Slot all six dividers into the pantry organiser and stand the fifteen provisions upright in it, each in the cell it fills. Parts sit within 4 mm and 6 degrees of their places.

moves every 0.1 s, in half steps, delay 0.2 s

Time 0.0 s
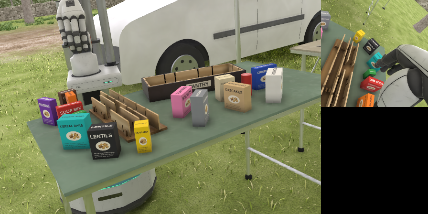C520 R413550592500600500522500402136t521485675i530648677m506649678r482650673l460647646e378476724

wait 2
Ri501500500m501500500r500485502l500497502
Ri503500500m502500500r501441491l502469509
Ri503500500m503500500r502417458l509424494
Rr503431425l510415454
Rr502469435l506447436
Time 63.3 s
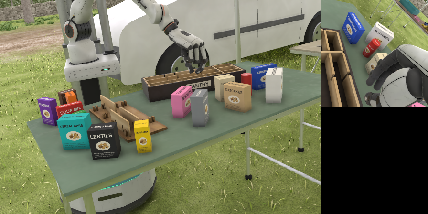C520 R526595609503600499581497442014t521549677i534584678m509584678r486557594l469556585e425474676

R471496472499518501500
R468496472499520501500
R467496471499522501500
R465496467500524503500
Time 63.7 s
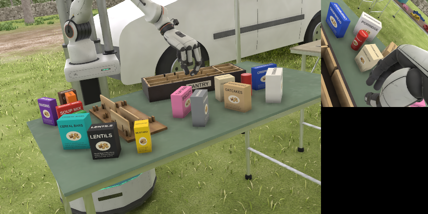C520 R520595602503600499572497431014t521549677i534584678m509584678r486557594l469556585e423473675

R461496462500528503500
R454496455499534501500
R445496448499540501500
R436498439500546503500
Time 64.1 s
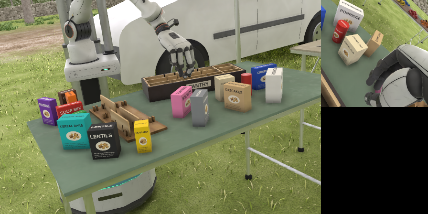C520 R512595594502600499555498417014t521549677i534584678m509584678r486557594l469556585e422473675

R430500432500550503500
R425502427498552504500
R424502426497554503500
R424502426497556503500
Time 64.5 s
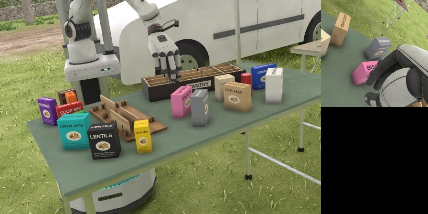C520 R497595579500600499521499402014t521549677i534584678m509584678r486557594l469556585e421474671

R421502426497556506500
R424502426497556506500
R424504426496556504500
R423504427496554504500
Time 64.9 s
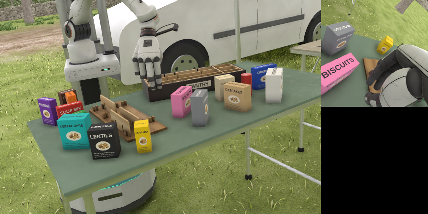C520 R480595562498600498479498402014t521549677i534584678m509584678r486557594l469556585e423480663

R421504426497556503500
R424504426497556503500
R423506427497556503500
R425506430496554501500
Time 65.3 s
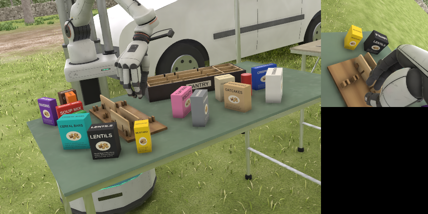C520 R463596545496600497441495420014t521549677i534584678m509584678r486557594l469556585e425490652

R434510436496546501500
R445514448497538503500
R464518468497526503500
R481518485499514501500
